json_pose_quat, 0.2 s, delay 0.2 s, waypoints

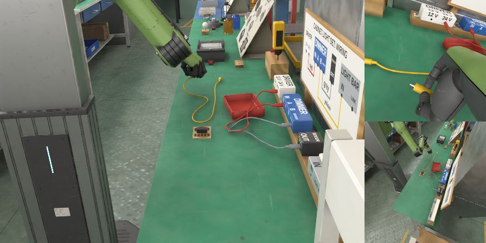R 306 -440 51, 19 -10 -98, -51 -86 -1, 0, tips 18 35 106, 19 56 108, 7 45 63, -10 42 56. Base. Camera -1166 -422 553, 91 3 -42, 0 -100 -6
{"arm": {"position": [0.306, -0.440, 0.051], "rotation": [0.023, 0.959, -0.263, 0.105], "gripper": 0.000, "thumb": [0.018, 0.035, 0.106], "index": [0.019, 0.056, 0.108], "middle": [0.007, 0.045, 0.063], "ring": [-0.010, 0.042, 0.056]}, "base": [0.000, 0.000, 0.000]}

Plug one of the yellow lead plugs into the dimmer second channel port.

{"arm": {"position": [0.300, -0.437, 0.051], "rotation": [0.023, 0.958, -0.268, 0.102], "gripper": 0.001, "thumb": [0.020, 0.053, 0.095], "index": [0.023, 0.038, 0.095], "middle": [0.007, 0.044, 0.064]}, "base": [0.000, 0.000, 0.001]}
